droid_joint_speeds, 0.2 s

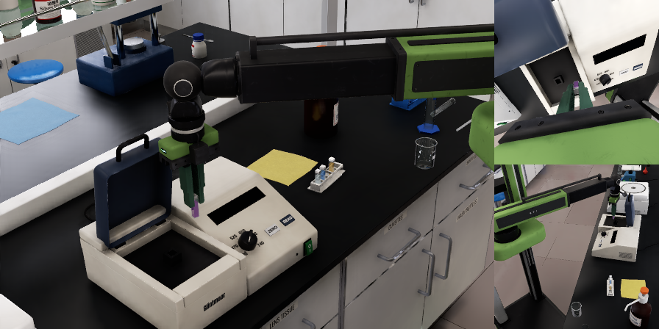R joints -82 263 0 -90 57, 164 774 1026, 0 -1 -100, 42 -91 1, 12. Torso joints 782. Camera -1068 906 1813, 85 -17 -50, -21 -98 -3

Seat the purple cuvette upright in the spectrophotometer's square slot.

[-0.09, 0.130, 0.03, 0.00, -0.27, 0.92, 0.000]
